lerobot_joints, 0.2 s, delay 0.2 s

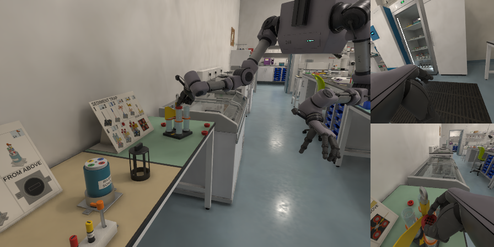R joints 33 -4 53 -47 -98 155, 568 -385 1015, 40 -40 -82, -78 -62 -8, 11, tips 15 28 124, 22 65 125, 5 44 74, -11 40 66, -27 38 60. L joints -29 4 122 134 67 -82, 325 315 931, 44 12 -89, -16 -96 -21, 96, tips 15 12 123, 26 -105 124, 5 -106 125, -16 -106 122, -40 -102 103. Torso joints 629. Base. Camera 1110 779 1284, -43 -86 -29, -89 45 0
{"right_j1.pos": 33.3, "right_j2.pos": -3.7, "right_j3.pos": 53.1, "right_j4.pos": -46.8, "right_j5.pos": -97.8, "right_j6.pos": 155.4, "right_grip.pos": 12, "right_thumb_x.pos": 15.5, "right_thumb_y.pos": 28.0, "right_thumb_z.pos": 124.2, "right_index_x.pos": 22.1, "right_index_y.pos": 65.3, "right_index_z.pos": 125.2, "right_middle_x.pos": 5.0, "right_middle_y.pos": 43.6, "right_middle_z.pos": 74.2, "right_ring_x.pos": -11.3, "right_ring_y.pos": 40.2, "right_ring_z.pos": 66.2, "right_little_x.pos": -27.0, "right_little_y.pos": 37.6, "right_little_z.pos": 59.6, "left_j1.pos": -29.3, "left_j2.pos": 3.6, "left_j3.pos": 122.4, "left_j4.pos": 134.2, "left_j5.pos": 66.7, "left_j6.pos": -82.4, "left_grip.pos": 100, "left_thumb_x.pos": 15.0, "left_thumb_y.pos": 12.0, "left_thumb_z.pos": 123.1, "left_index_x.pos": 25.9, "left_index_y.pos": -105.4, "left_index_z.pos": 124.4, "left_middle_x.pos": 5.0, "left_middle_y.pos": -106.2, "left_middle_z.pos": 125.3, "left_ring_x.pos": -16.1, "left_ring_y.pos": -106.4, "left_ring_z.pos": 121.7, "left_little_x.pos": -39.7, "left_little_y.pos": -102.0, "left_little_z.pos": 103.2, "t1.pos": 629.0, "forward.pos": 0.0, "left.pos": 0.0, "turn_left.pos": 0.0}

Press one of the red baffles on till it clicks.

{"right_j1.pos": 33.4, "right_j2.pos": -3.7, "right_j3.pos": 49.7, "right_j4.pos": -46.4, "right_j5.pos": -95.5, "right_j6.pos": 157.8, "right_grip.pos": 0, "right_thumb_x.pos": 16.5, "right_thumb_y.pos": 41.1, "right_thumb_z.pos": 121.2, "right_index_x.pos": 21.1, "right_index_y.pos": 52.7, "right_index_z.pos": 121.8, "right_middle_x.pos": 5.0, "right_middle_y.pos": 43.5, "right_middle_z.pos": 71.8, "right_ring_x.pos": -11.3, "right_ring_y.pos": 40.2, "right_ring_z.pos": 62.6, "right_little_x.pos": -27.0, "right_little_y.pos": 37.6, "right_little_z.pos": 57.6, "left_j1.pos": -29.5, "left_j2.pos": 4.0, "left_j3.pos": 122.6, "left_j4.pos": 134.4, "left_j5.pos": 66.9, "left_j6.pos": -82.3, "left_grip.pos": 100, "left_thumb_x.pos": 15.0, "left_thumb_y.pos": 11.9, "left_thumb_z.pos": 123.1, "left_index_x.pos": 25.9, "left_index_y.pos": -105.4, "left_index_z.pos": 124.4, "left_middle_x.pos": 5.0, "left_middle_y.pos": -106.2, "left_middle_z.pos": 125.3, "left_ring_x.pos": -16.1, "left_ring_y.pos": -106.4, "left_ring_z.pos": 121.6, "left_little_x.pos": -39.7, "left_little_y.pos": -102.0, "left_little_z.pos": 103.2, "t1.pos": 628.5, "forward.pos": 0.0, "left.pos": -0.1, "turn_left.pos": 0.0}
